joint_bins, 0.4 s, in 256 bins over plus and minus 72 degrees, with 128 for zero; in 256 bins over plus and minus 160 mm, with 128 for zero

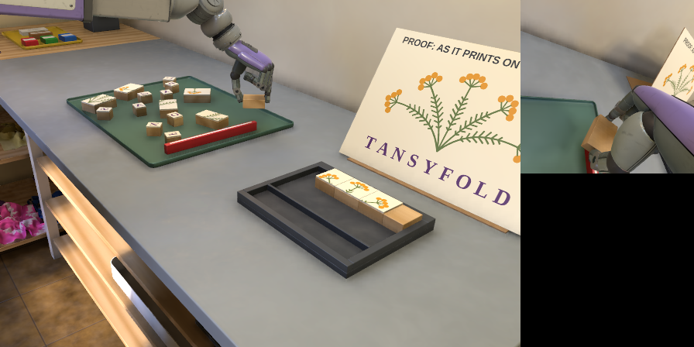R joints -4 80 138 -29 -55 54, 753 -12 80, -1 0 -100, 78 -62 -1, 23, tips 15 15 122, 15 75 123, 7 32 70, -8 29 64, -17 31 57. Torso joints 710. Base. Camera 99 -868 443, 55 70 -46, 79 -61 2

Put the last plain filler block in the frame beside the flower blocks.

150 127 106 158 146 70 22 128 128 128 128 128 128 128 128 128 128 128 128 128 128 128 128 128 128 128
